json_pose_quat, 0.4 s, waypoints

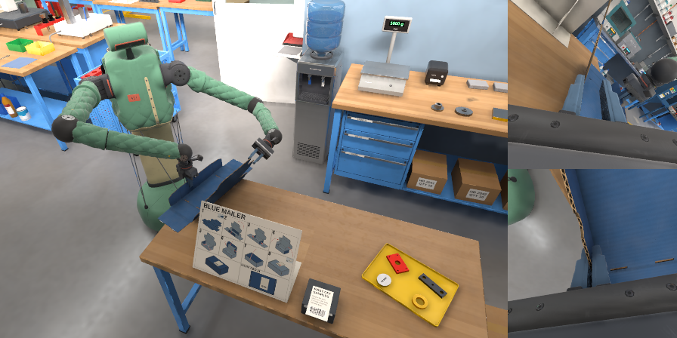R 712 121 51, -1 -1 -100, 86 51 -1, 3. L 769 454 149, 55 -83 -10, -66 -51 55, 24. Base. Camera 2010 25 1212, -72 25 -65, 36 93 -4
{"right": {"position": [0.712, 0.121, 0.051], "rotation": [0.002, -0.493, -0.870, 0.006], "gripper": 0.003}, "left": {"position": [0.769, 0.454, 0.149], "rotation": [0.475, 0.726, -0.147, 0.475], "gripper": 0.024}, "base": [0.000, 0.000, 0.000]}

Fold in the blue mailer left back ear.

{"right": {"position": [0.712, 0.121, 0.049], "rotation": [0.002, -0.494, -0.870, 0.009], "gripper": 0.000}, "left": {"position": [0.757, 0.480, 0.108], "rotation": [0.461, 0.834, 0.052, 0.300], "gripper": 0.008}, "base": [0.000, 0.000, -0.001]}
